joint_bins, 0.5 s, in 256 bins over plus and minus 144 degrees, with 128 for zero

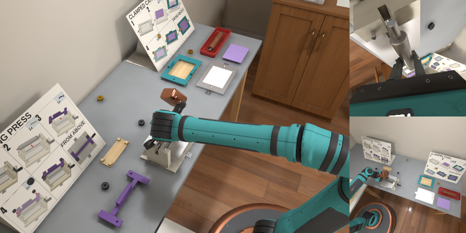R joints -2 -17 124 -41 62 115, 529 -113 926, 26 -57 -78, 95 0 32, 27. Camera 176 519 1795, 31 -59 -75, -89 -46 -1

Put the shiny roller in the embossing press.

128 128 129 127 127 129 1
